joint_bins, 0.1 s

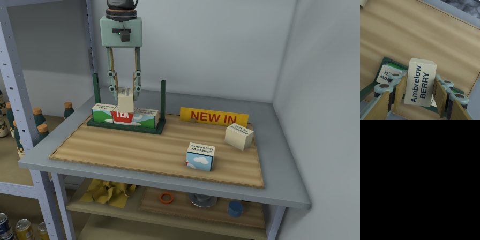R joints 0 44 85 -1 51 -16, 901 -6 167, -1 -1 -100, -28 96 0, 49. Torso joints 151. Camera 116 -294 520, 87 11 -48, 15 -99 5

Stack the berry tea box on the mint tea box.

125 129 125 128 129 102 69 128
